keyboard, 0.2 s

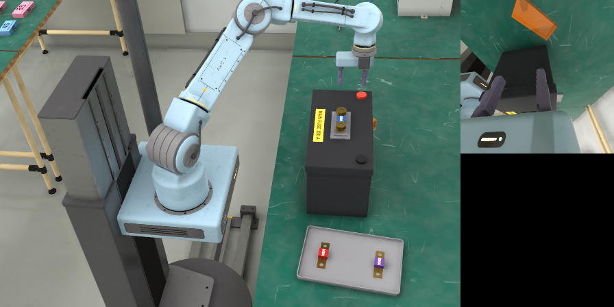R 304 1033 1419, -2 99 -12, 99 0 -13, 56. Base. Camera 1222, -6 67 74, 100 9 0

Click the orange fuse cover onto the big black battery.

> d9 f37 w21 k3 q18
